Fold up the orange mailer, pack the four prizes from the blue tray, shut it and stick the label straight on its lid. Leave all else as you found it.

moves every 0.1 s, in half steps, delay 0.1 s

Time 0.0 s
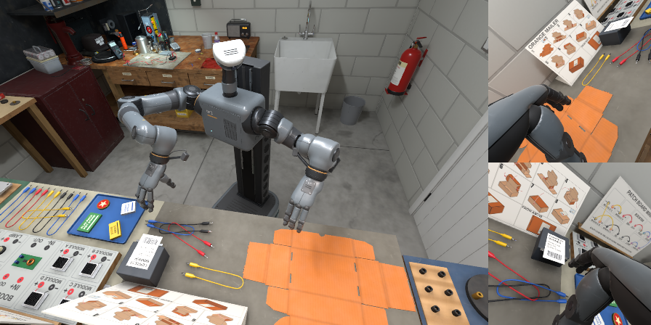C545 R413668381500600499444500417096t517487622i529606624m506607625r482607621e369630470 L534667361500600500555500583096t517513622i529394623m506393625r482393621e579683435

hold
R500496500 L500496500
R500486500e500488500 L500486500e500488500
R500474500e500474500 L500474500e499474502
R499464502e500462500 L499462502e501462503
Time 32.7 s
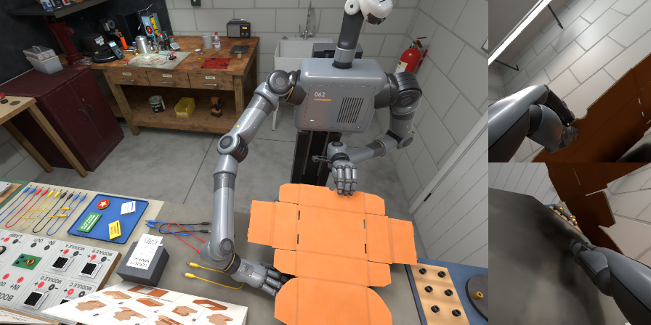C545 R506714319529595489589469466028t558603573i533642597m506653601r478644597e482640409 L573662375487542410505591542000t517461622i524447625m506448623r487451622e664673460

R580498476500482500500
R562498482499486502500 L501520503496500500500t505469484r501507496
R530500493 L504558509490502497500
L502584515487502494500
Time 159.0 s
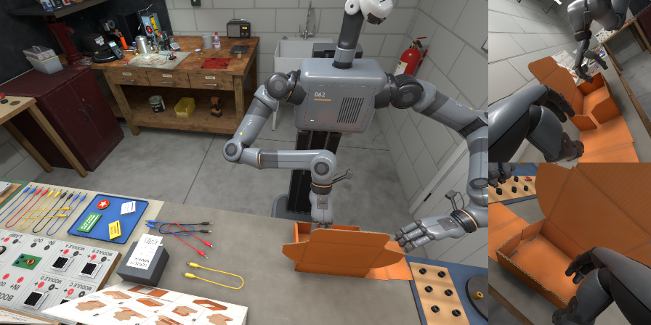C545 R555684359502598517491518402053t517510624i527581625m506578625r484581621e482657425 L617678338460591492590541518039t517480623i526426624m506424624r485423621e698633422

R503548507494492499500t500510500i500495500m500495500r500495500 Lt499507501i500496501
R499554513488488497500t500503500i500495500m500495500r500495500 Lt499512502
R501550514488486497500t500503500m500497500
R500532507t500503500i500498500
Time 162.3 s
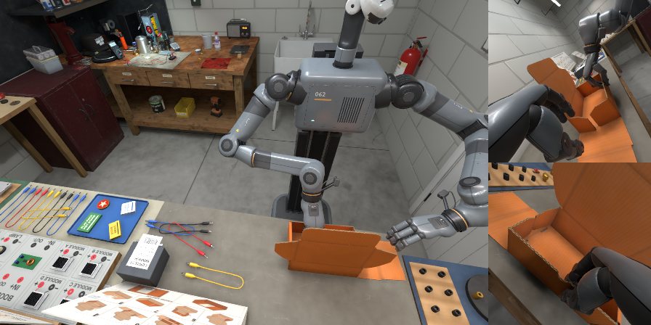C545 R549697361502599514499514401000t517538623i524553625m506551624r487549622e477657433 L609678340459591493590541516041t517482624i526424625m506424624r485424621e696634420

R439500505507504500500 L426496511500506504500e483514471
R439500505507502500500 L428496510500506504500
R439500505507502500500 L429496513498506503500
R439500505507502500500 L429496513498506503500
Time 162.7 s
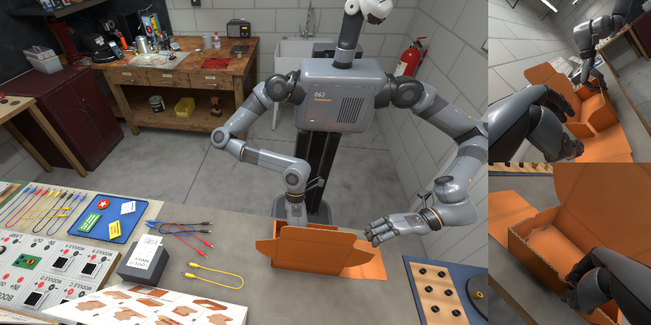C545 R536697363503598519497519402000t517538623i524553625m506551624r487549622e469653440 L593677342457590495589543512041t517482624i526424625m506424624r485424621e692637414

R437502504507504500500 L427496512501506503500
R441500504507504500500 L433496511501506503500
R463500503 L458498507499504502500
L485500502
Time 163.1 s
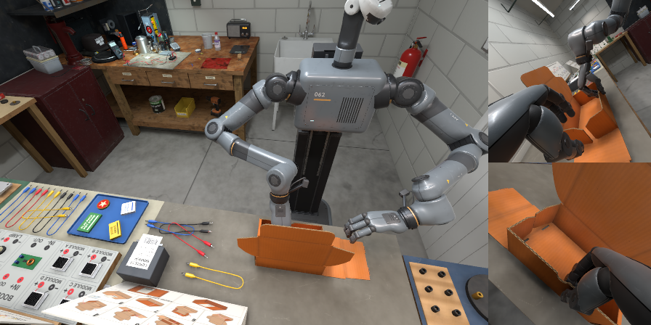C545 R523697364504597523495523403000t517538623i524553625m506551624r487549622e463647446 L578676345455589497589545508041t517482624i526424625m506424624r485424621e686642407

L502500501
Rr501493496
hold
hold
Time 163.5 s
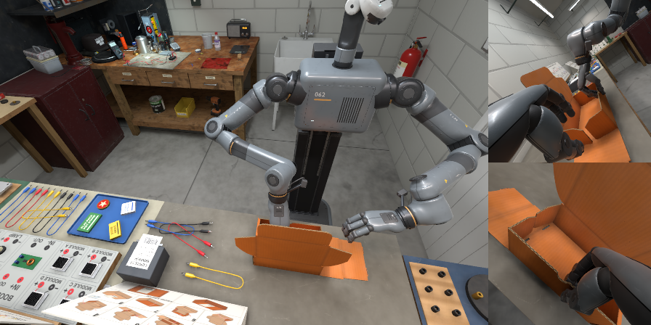C545 R523696364504597523495523403000t517538623i524553625m506551624r487548621e463646447 L578676345455589496589545507041t517482624i526424625m506424624r485424621e686642406

R499500502 L498500499
R498500503 L497502498
hold
hold
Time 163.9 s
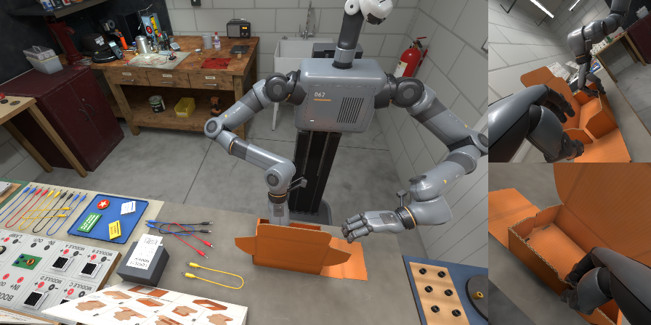C545 R522696364504597523495523403000t517538623i524553625m506551624r487548621e463646447 L577677345455589496589545507041t517482624i526424625m506424624r485424621e685642406

L500498500
hold
R499496502 L509504508500496504500
R499486502 L527516528497490512500
R501480503 L543526545498486520500
R502476504 L549528551497484521500
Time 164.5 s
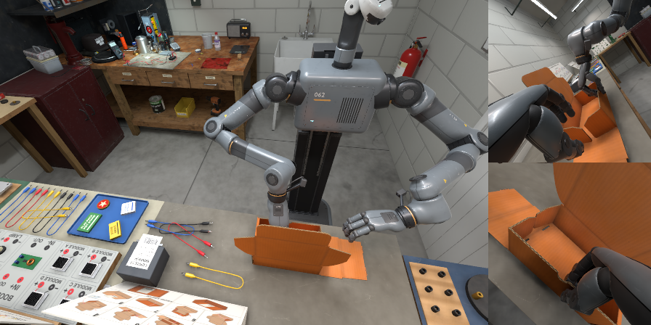C545 R522695364504597523495523403000t517538623i524553625m506551624r487548621e462646447 L580678347451587494587549510041t517482624i526424625m506424624r485424621e688643411

R503474502e494486491 L544532543498484520500
R500474500 L526540530497484517500
R498474499 L514546520497486517500e490536564
R498474499 L511548516495486516500
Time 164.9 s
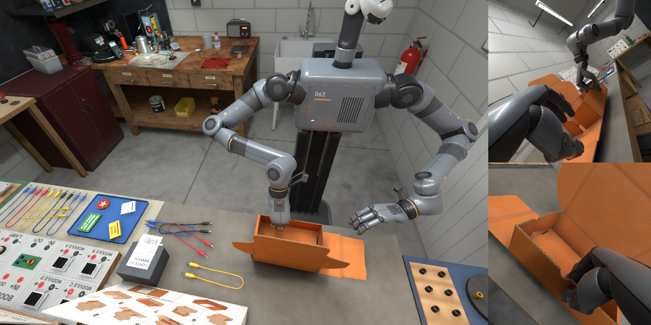C545 R523690365504597523495523403000t517539623i524553625m506551624r487548621e461643446 L588685356440579485577561519041t517482624i526424625m506424624r485424621e693647431

R500480500502500501500 L511548513496488514500
R500488500 L505546503498490511500
R500496500 L499538483498492508500
Ri498478489 L490520459
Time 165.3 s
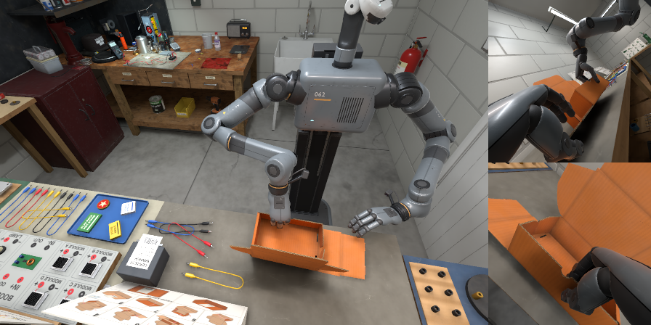C545 R523686365504597524495524403000t517539622i524553625m506551624r487548621e461642445 L590695358434572477568570523041t517482624i526424625m506424624r485424621e687657442

L483506443
L482502438e482508440
L488502451
L497500475
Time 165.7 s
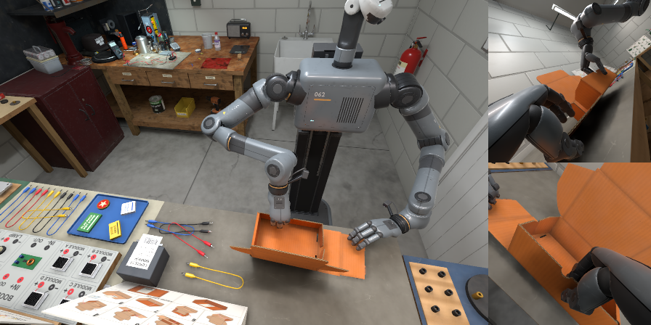C545 R522686365504597524495524403000t517539622i524553625m506551624r487548621e461642445 L587698347433570476566571524041t517482624i526424625m506424624r485424621e682661435

R502498501
R502498501
hold
hold
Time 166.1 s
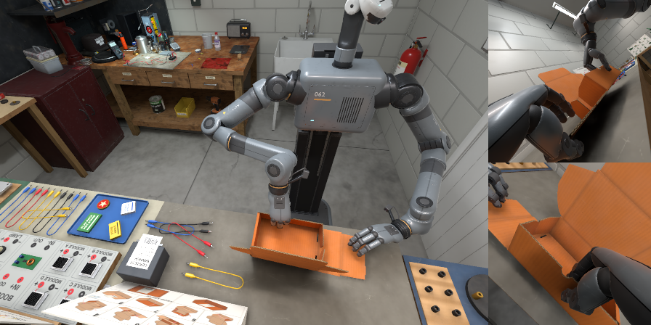C545 R523686365504597524495524403000t517539622i524553625m506551624r487548621e461642445 L586698344433571476566571524042t517482624i526424625m506424624r485424621e681662432

R500530500 L499484495500504500500
R500558500 L495466490500508500500
R499568502 L481452489499514502500
R499564502 L467442489498516503500
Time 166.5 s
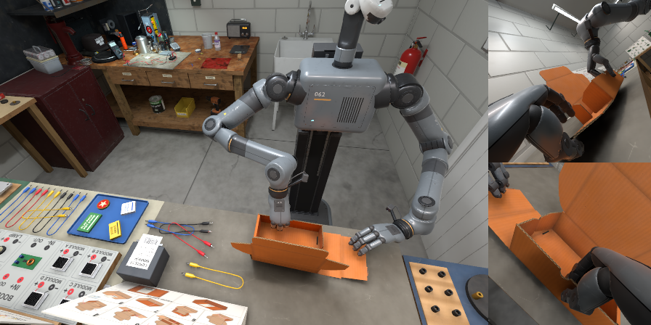C545 R523692365504597524495524403000t517539623i524553625m506551624r487548621e462644446 L586695343433571478567571522042t517483624i526424625m506424624r485424621e681661430

R499540502 L459438491499514506500
R498524503t505535482i498480490r500498499 L455442494499512509500
L449452495499510513500t500497499e481506470
L445460495497508517500
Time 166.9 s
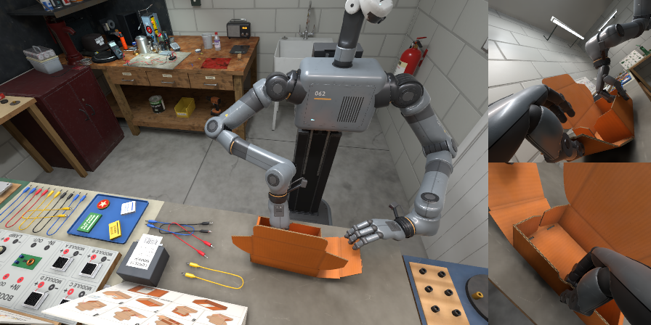C545 R523698365503598522495522403000t517537623i524552624m506549623r488545619e463646447 L578682342428567484566574514044t517484624i526424625m506424624r485424621e679660422

L445470497497508517500t500497499
L446476500497510517500
L443484501498512515500t500498500
L439488501498512511500
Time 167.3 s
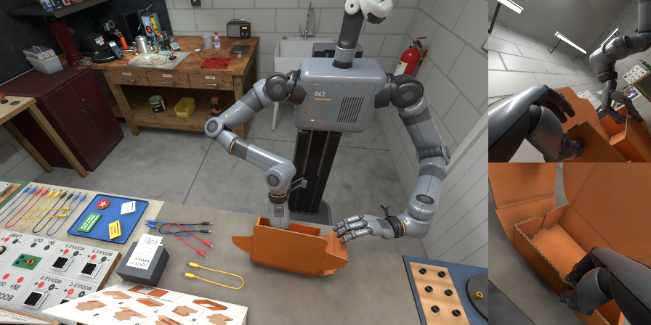C545 R523698364503597522495522403000t517537623i524552624m506549623r488545619e463646447 L566674342419557488557582508041t517482623i526424625m506424624r485424621e671664417

L433492502502512501500
L431498505501514494500e475490452
L438510507501512487500t500499501
L446524505500508484500
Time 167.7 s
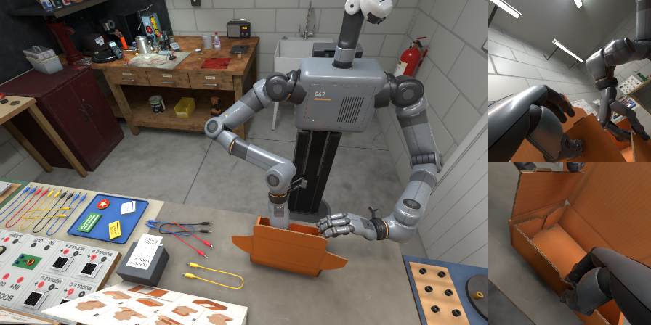C545 R523698364503597522495522403000t517537623i524552624m506549623r488545619e463647447 L552672344417555496555583502041t517482623i526424625m506424624r485424621e663665409

L467520501500504488500t500500501
hold
L496502495500500500500t500501500
L498502496
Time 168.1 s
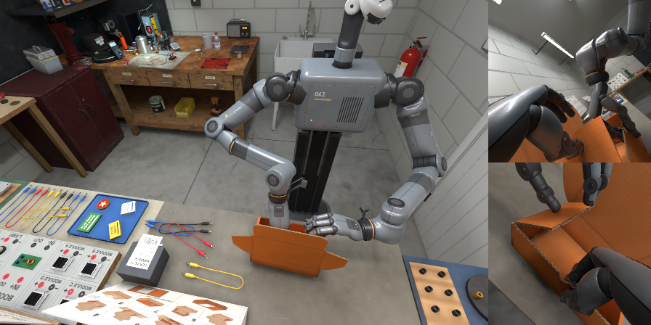C545 R523698364503597522495522403000t517537623i524552624m506549623r488545619e463647447 L545675346422562500562578500040t517481624i526424625m506424624r485424621e661663404

hold
hold
L511484493502498497500t500501500
L526466492501496494500t500502499
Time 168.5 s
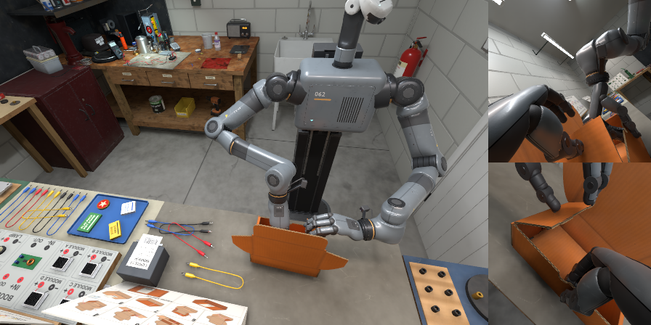C545 R523698364503597522495522403000t517537623i524552624m506549623r488545619e463647447 L545675346421562500562579500041t517481624i526424625m506424624r485424621e661663404

L532456494501496491500
L535460493501496491500
L549472488501498491500
L565488485500502488500t500499500e542468504
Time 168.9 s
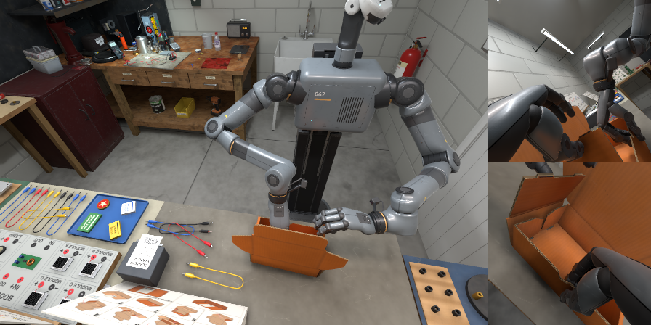C545 R523698364503597522495522403000t517537623i524552624m506549623r488545619e463647447 L552666345425566498566575502043t517484623i526424625m506424624r485424621e669657403

L570496484501504487500e541466506
L571496482501504487500e535470507
L571494482500504488500e533474511
L566494484502504489500
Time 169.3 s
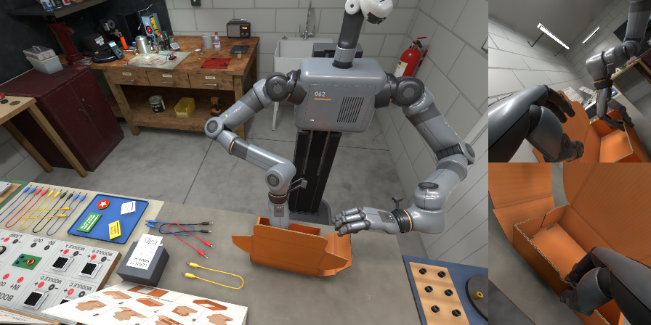C545 R523698364503597522495522403000t517537623i524552624m506549623r488545619e463646447 L568664342432573499573568501042t517483623i526424625m506424624r485424621e678650404

L539498489502502492500
L513502494
hold
L496502495500500500500
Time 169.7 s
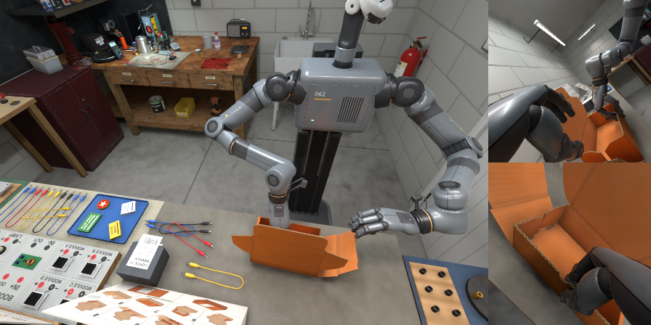C545 R523698364503597522495522403000t517537623i524552624m506549623r488545619e463646447 L577663341436577500577564500042t517483623i526424625m506424624r485424621e682647406

hold
Lt500503501i500496501m500504498r500501500
Lt500512502i501486502m500519488r501514494
Lt500522501i502480501m500527472r502532476
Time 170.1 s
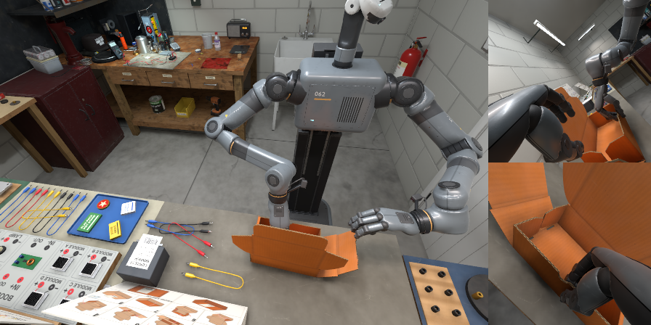C545 R523698364503597522495522403000t517537623i524552624m506549623r488545619e463646447 L577663340436577500577564500043t517483623i526423625m506425624r485424621e682647406

Lt500525498i502479498m500526458r502533457
Lt501519497i502484497m500514468r501519459
Lt500510497r500506473
Lt500504499m500502494r500499488
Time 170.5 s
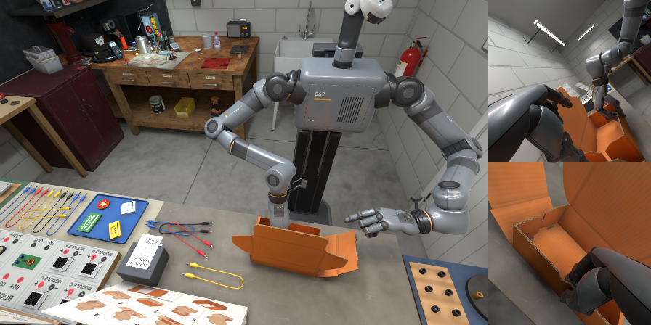C545 R523698364503597522495522403000t517537623i524552624m506549623r488545619e463646447 L577663340436577500577564500065t517509623i529399625m506456583r487460581e682647405

Lm500500495r500500493
hold
hold
L503508495t500497501i500502501
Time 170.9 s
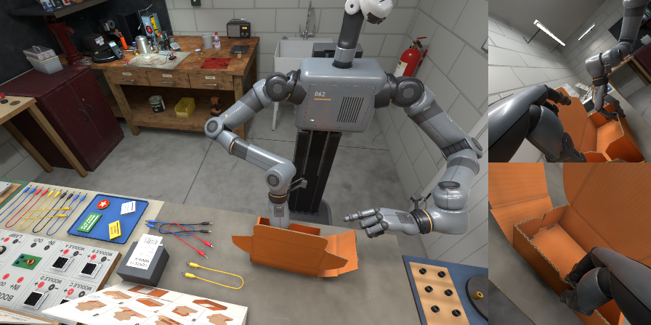C545 R523698364503597522495522403000t517537623i524552624m506549623r488545619e463646447 L577663340436577500577564500071t517513622i529395624m506457576r487460567e682647405

L508514491501502498500t500496501i500504501
L511516490t500484504i499516504m500500497r500500498
L510514492499502497500t500497501i500502500m500499500r500500501
L510514492499502497500t500495500i500500499r500500501
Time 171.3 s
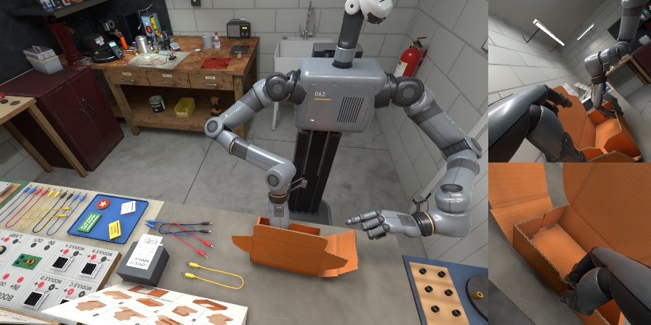C545 R523698364503597522495522403000t517537623i524551624m506549623r488545619e463646447 L579665340436577501577564499061t517507624i528403626m506456575r487460566e681647406

L510514492i500498498m500500501r500500501
L510514492501502498500i500504498
L511516490501502498500t500496499
R499524506 L509514489501502498500t500496500i500506499
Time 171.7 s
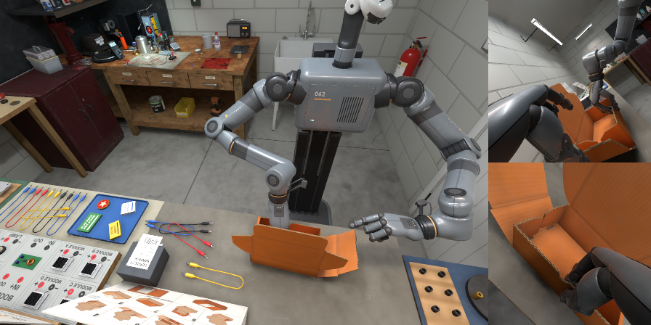C545 R523698364503597522495522403000t517537623i524552624m506549623r488545619e463646447 L581668339437578501578563498054t517502624i528408626m506456575r487460567e681648406

L510514492499502497500t500493500i500503500
L510514492499502497500i500505500
L510516492501502498500t500493500i500504500
L510514492501502498500t500490500i500504500
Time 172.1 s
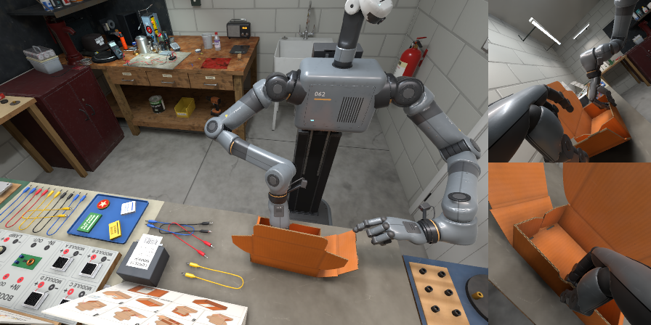C545 R523698364503597522495522403000t517537623i524552624m506549623r488545619e463646447 L584671338438579502579562497045t517496624i527413625m506456575r487460567e681648406

L511514490499502497500t500494500i500506500
L511514490499502497500t500491500i500504500
R498524508 L510516492501502498500t499491500i499506500
L510516492502502497500t500492500i500505500
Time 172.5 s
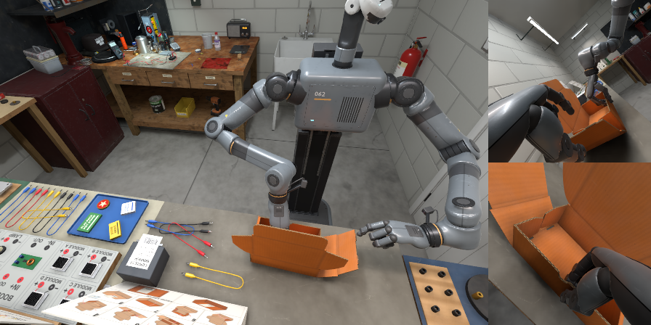C545 R523698364503597522495522403000t517537623i524552624m506549623r488545619e463646447 L587673336439580503579561495033t517487624i527420625m506456575r487460567e680648405

L510514492t500492500i499507500
R499524509 L510514492499502497500t500497500i499506500
L509516494t500498500i500506500
L501526491500504500500t500497500i500506500
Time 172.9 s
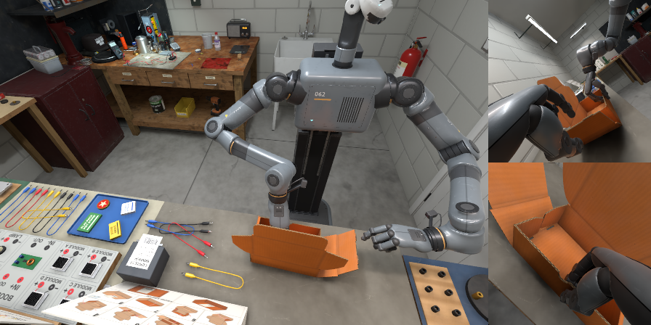C545 R523698364503597522495522403000t517537623i524552624m506549623r488545619e463646447 L589676335441581504580559495020t517478624i526427625m506456575r487460567e680649405

L492538490502506501500t500492498i499509498r500500499e482508487
L486542492501506503500t500499500i500503500r500500499
L487542490501506503500t500495499i499506499
L488544493501506503500t501488497i499513496m500500497r500500498
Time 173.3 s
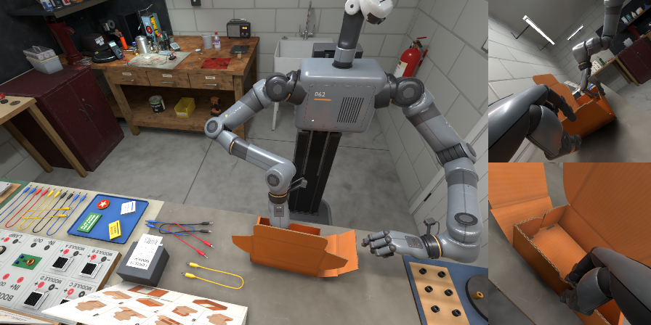C545 R523698364503597522495522403000t517537623i524552624m506549623r488545619e463646447 L588683334440580506579560492011t517473623i525435624m506456575r487460566e676651403

L486540492499506502500t500500501i500499500m500500501r500500501
L478534498t500504501m500500501
L467528504500502500500t500506502i501492503
L464526506501502498500t500502500
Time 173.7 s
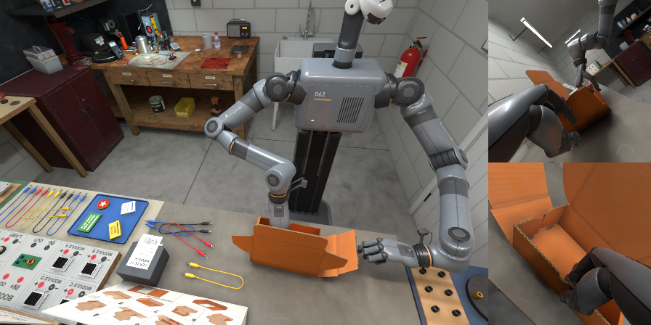C545 R523698364503597522495522403000t517537623i524552624m506549623r488545619e463646447 L585692333439579509578562489007t517471623i525437624m506456575r487460566e670654400

L464524506500502500500t500502500i500497500
L461514507502502513500i500498500
L457504509503500525500
L463496508503500523500t500504500i501497500
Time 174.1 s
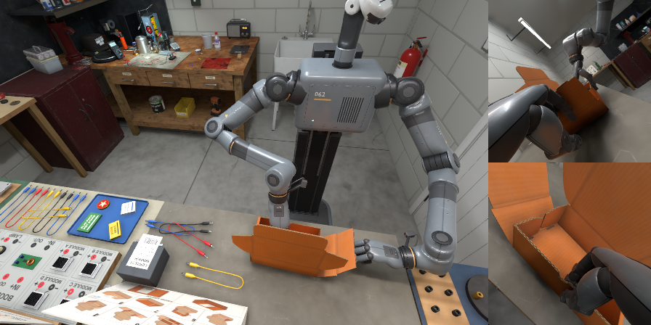C545 R523698364503597522495522403000t517537623i524552624m506549623r488545619e463647447 L577696335436576510575564487013t517474623i525433625m506456575r487460567e664657400

L469492505503500514500t500503500e486508501
L472490504504500509500t500506500i501493500e491502499
L472490504502500508500t500502500i501496500
L472486504500500507500t500506500i501491500
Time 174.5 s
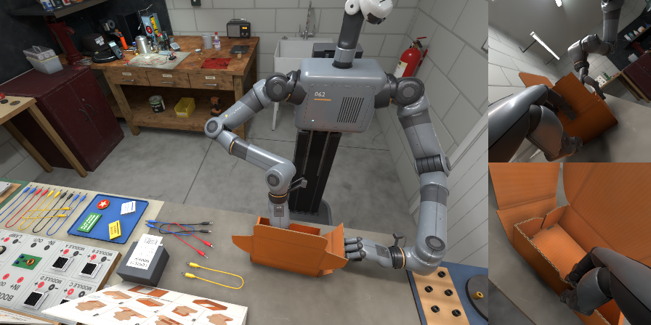C545 R523698364503597522495522403000t517537623i524552624m506549623r488545619e463646447 L570694337427567512567574489018t517477623i526430625m506456575r487460567e660660400

L471482506t500502500i501495500
L471482506501500503500t500507500i501490500
L469484505t500503500i501494500
L470484503499500497500t500506500i501491500
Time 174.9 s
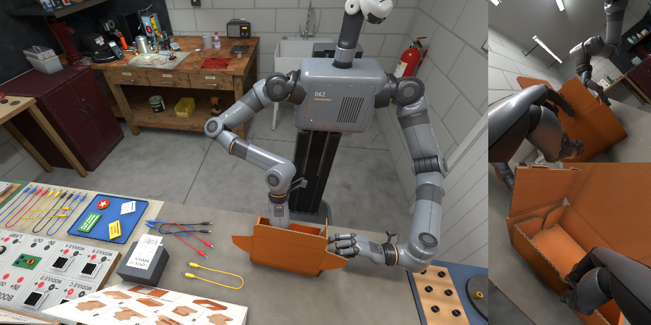C545 R523698364503597522495522403000t517537623i524552624m506549623r488545619e463646447 L564691339425565512564576489025t517481623i526424625m506456575r487460567e658661401

L472484504499500490500t500503500
L474484505498500487500t500505500i501493500
L475486503498498485500
L476496502499498483500
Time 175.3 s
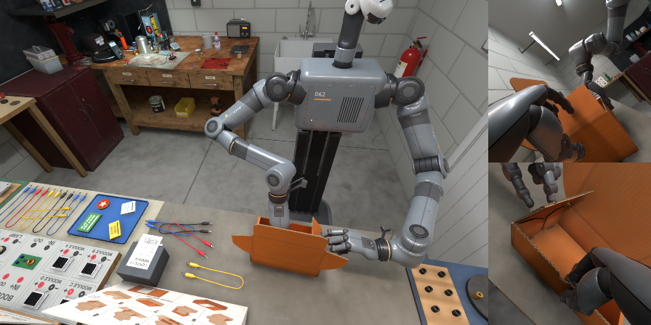C545 R523698364503597522495522403000t517537623i524552624m506549623r488545619e463646447 L558686340428569512568573489035t517487623i527416625m506456575r487460567e658660399

L477502503497500482500
L480506502496500479500e506476478
L480506502496500479500t500499500i500501500
L483510501496500476500t500496500i500503500
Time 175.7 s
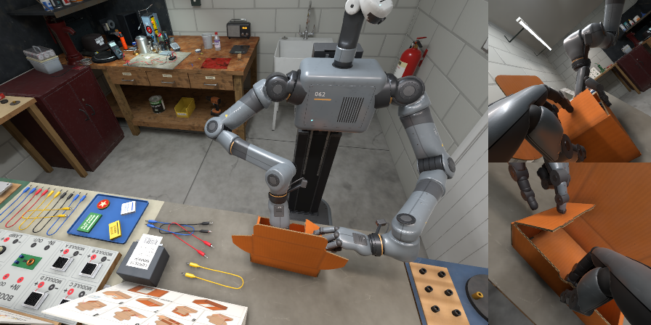C545 R523698364503597522495522403000t517537623i524552624m506549623r488545619e463646447 L554686341438578510577563488038t517490623i527414625m506456575r487460567e659656395

L486512501497500475500t500488499i499511500m500500498r500500498
L488514500497500475500t501478497i498522498m500500497r500500497
L491514499495500474500t502476495i498526496m500500497r500500497
L494514499495500474500t502475494i498526493m500500497r500500497
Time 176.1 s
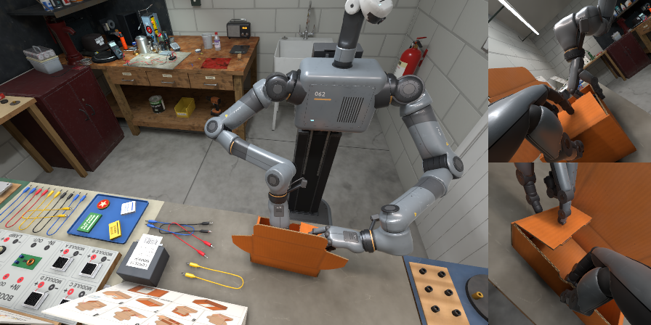C545 R523698364503597522495522403000t517537623i524552624m506549623r488545619e463646447 L551688342453588508587548486023t517478623i526423625m506456573r487460565e659651390

L494512499496500472500t500510502i501494502m500500503r500500502
L491512499496500472500t499514502i501485503r500500503
L490514501495500474500t499515503i501483504
L496512500496500479500t500505501i501491501
